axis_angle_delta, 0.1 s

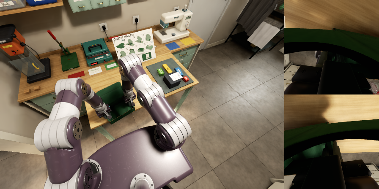R 447 -131 33, -1 0 -100, 15 -99 0, 13. L 419 73 35, 0 -4 -100, 16 -99 4, 27. Base. Camera 5 -29 870, 48 -23 -84, -43 -90 0

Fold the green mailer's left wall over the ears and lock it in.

right position: -0.1 -0.1 -0.4; rotation: -0.10 -0.27 0.96 0.4; gripper: 0.7
left position: -0.1 0.4 -0.2; rotation: 0.99 0.17 0.00 7.1; gripper: 2.4
base: 0.0 0.0 0.0
